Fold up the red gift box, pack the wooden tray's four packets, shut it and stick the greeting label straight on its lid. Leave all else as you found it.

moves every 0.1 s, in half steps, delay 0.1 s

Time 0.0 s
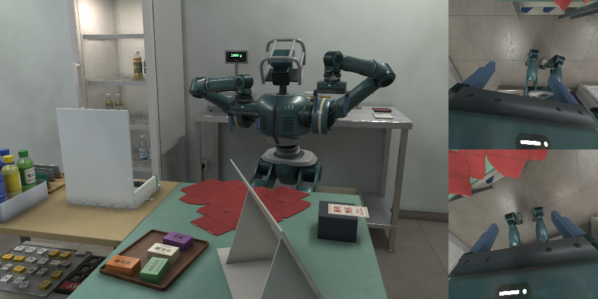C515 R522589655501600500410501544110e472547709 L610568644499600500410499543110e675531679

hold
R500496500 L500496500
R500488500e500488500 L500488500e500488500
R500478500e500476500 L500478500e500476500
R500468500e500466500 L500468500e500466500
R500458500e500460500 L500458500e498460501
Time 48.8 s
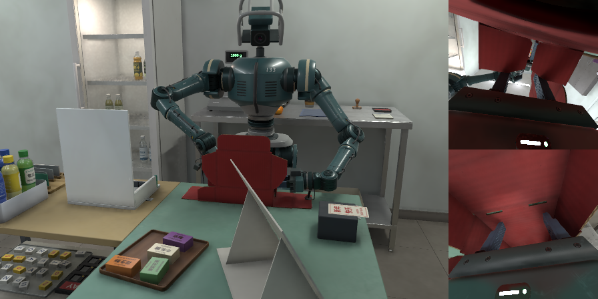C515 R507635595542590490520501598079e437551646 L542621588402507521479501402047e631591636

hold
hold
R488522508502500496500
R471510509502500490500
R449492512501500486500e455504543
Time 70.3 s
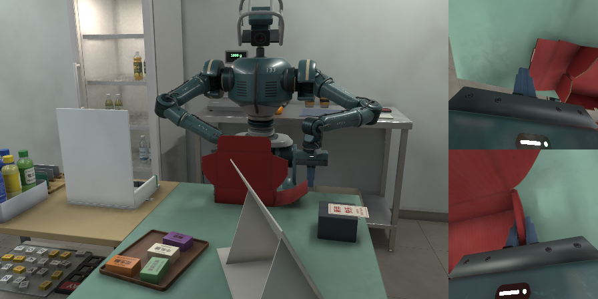C515 R495633586485575436402498520010e441558645 L581624580501600499402501518000e642562622

L525546492505500515500
L523546493505500527500
L515538495506500532500
L505528496506500529500
L502516496503500516500
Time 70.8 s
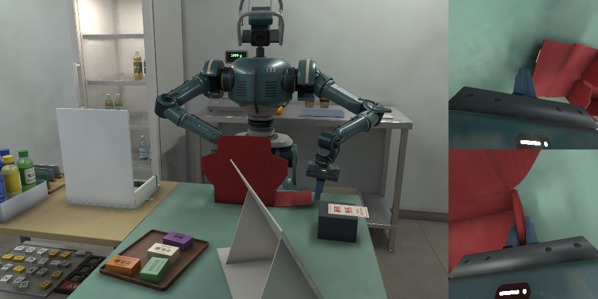C515 R495633586485575436402498520010e441558645 L587636579484599502403483518000e648565628

L500506497501500504500
hold
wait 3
L499500498
hold
hold
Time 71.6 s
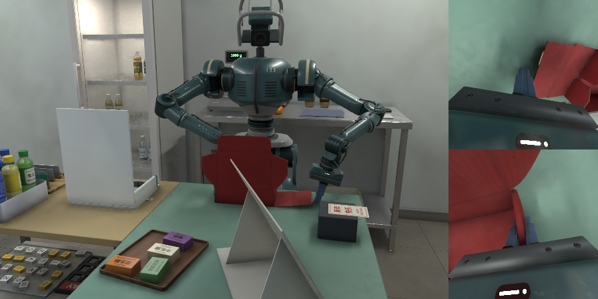C515 R495633586485575436402498520010e441558645 L587637579476597504405476518000e649566630

hold
L494502500501500502500e502494499
L488500502502500509500
L483494504505500527500
L480484504509500548500
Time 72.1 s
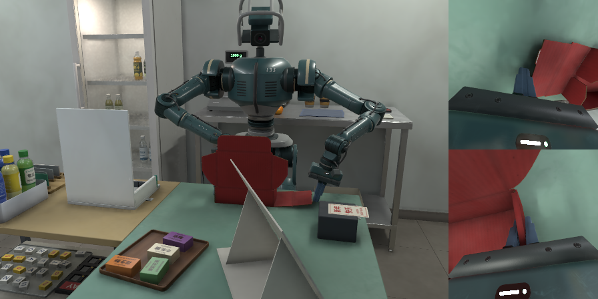C515 R495633586485576436402498520010e441558645 L585636580471596505406470517000e649565630

L479474503512502558500
L477466501512502561500
L467460502512500561500
L463456503511500556512
L457458499506500544500
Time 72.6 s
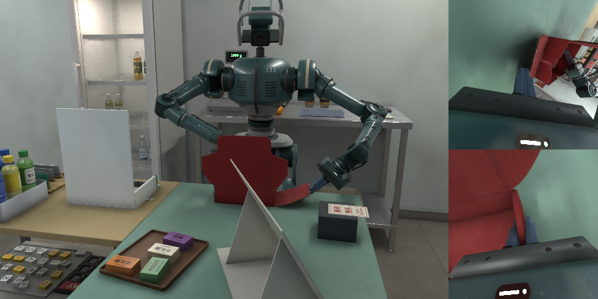C515 R495633586485576436402498520010e441558645 L579627581426565513436424512000e653568636

L452462499503498529524
L450470500502496514500
L450480503498494504520
L449490504496492501500
L446498507496492501515e497500497
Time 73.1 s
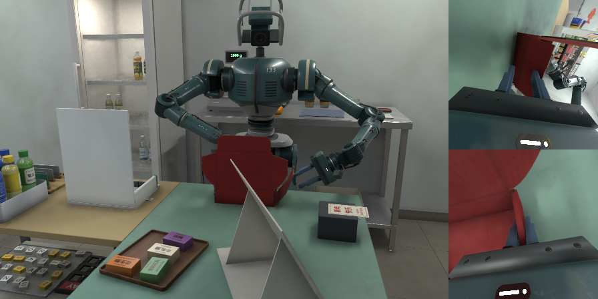C515 R495633586485576436402498520010e441558645 L566618582414550511451413510039e651572637

L443506507496492501500
L443510507495490497500
L447514503490486479500
L454514495482484463500
L465510490476484457500
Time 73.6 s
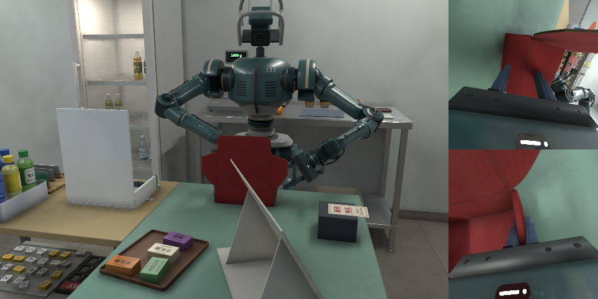C515 R495633586485576436402498520010e441558645 L551620584419559498441420511050e649572635

L474508491476484460500e480472462
L477512491473484460500
L482516489468484459500
L487518485464484457500
L493522482461484454500
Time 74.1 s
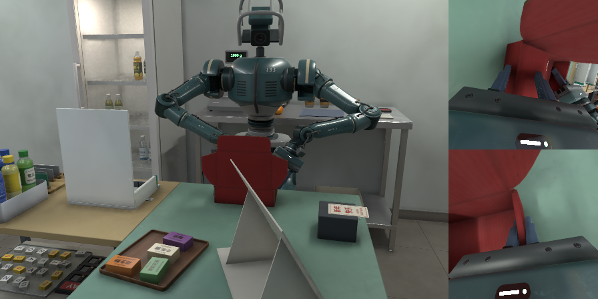C515 R495633586485576436402497520011e441558645 L545622582450580468414453518050e644568626

L494524481458484457496
L497526479454488458500
L502528480463494463485e444528487
L508536485484496472500e464514489
L512536487496498483480
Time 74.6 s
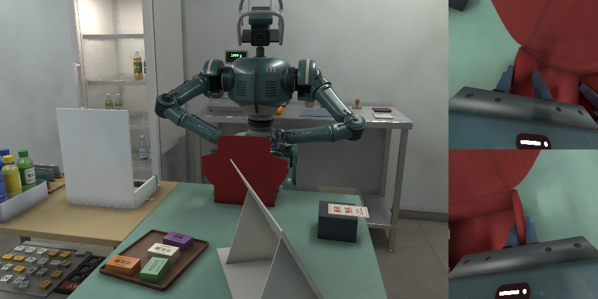C515 R495633586485576436402497520011e441558645 L545627578484574435402495518036e628577621

L521530487
L521518490500500497485
hold
L515514493
L513514494502498496500
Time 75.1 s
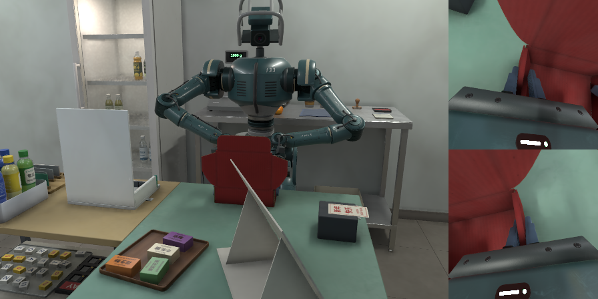C515 R495633586485576436402497520011e441558645 L547630577486573433402498519021e628578621

L513514494502498496490
hold
hold
hold
hold
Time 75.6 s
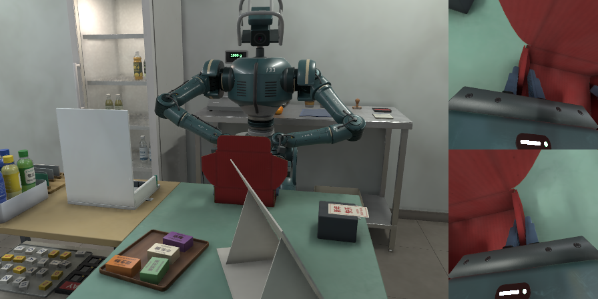C515 R495633586485576436402497520011e441558645 L547630577485573433402497519020e628578621

hold
L500502497500500500500
hold
hold
hold
hold
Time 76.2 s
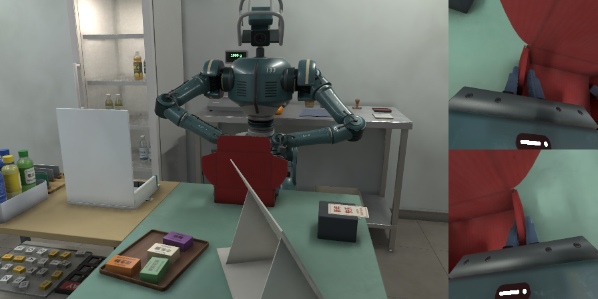C515 R495633586485576436402497520011e441558645 L547630577485573433402497519019e628578622

hold
L500504497502500499509
hold
L500504497500500497510
L500504497500500497504
L502506496502500499491
L509508495502498496500
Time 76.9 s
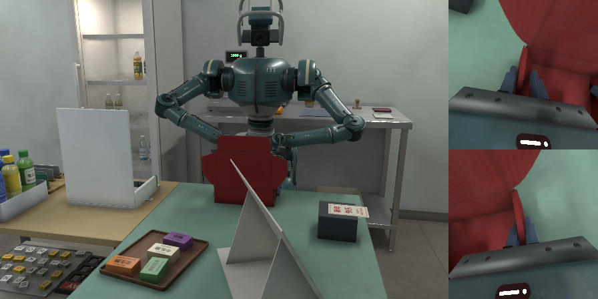C515 R495633586485576436402497520011e441558645 L547630577485573433402498519027e628578622

L513510494500498494494
L513508494
L513508494502498496490
L513508494502498496490
L512508492500498494490
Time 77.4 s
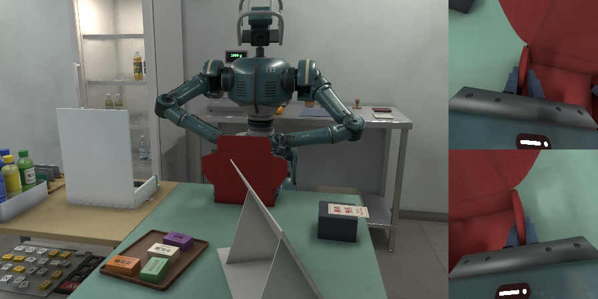C515 R495633586485576436402497520011e441558645 L547630577486574434402498519019e628578622

hold
hold
hold
hold
L510508494
L508508494500498494510
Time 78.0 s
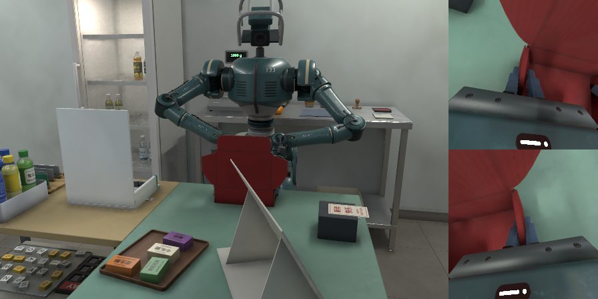C515 R495633586485576436402498520010e441558645 L547630577485574434402498519018e628578622

L505508496
L497506497
L493504498
L496504498
L501510504510500497500
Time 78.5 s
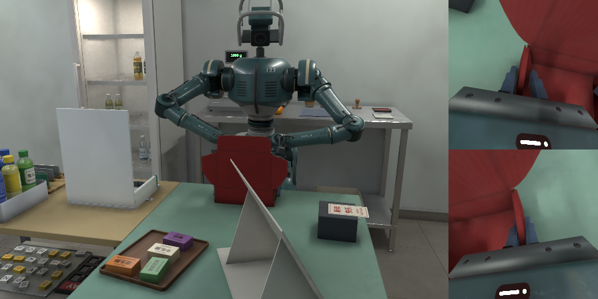C515 R495633586485576436402498520011e441558645 L547631577487574434402499518028e627578621

L503518510522500495500
L502520512527500495500
L502520512526500494492
L504512507517500496500
L508508501506500498481
